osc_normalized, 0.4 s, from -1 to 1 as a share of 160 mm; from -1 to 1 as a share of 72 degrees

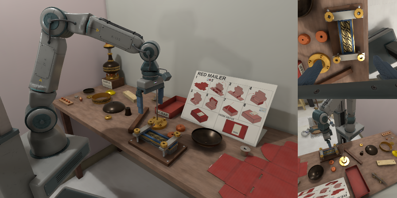R 210 -438 193, -1 1 -100, -90 43 1, 110. Base. Camera -451 -653 528, 87 29 -40, 31 -95 -3

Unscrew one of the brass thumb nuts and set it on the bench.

[-0.002, -0.138, -0.004, 0.000, 0.000, -0.245, -0.36, 0.000, 0.000, 0.000]
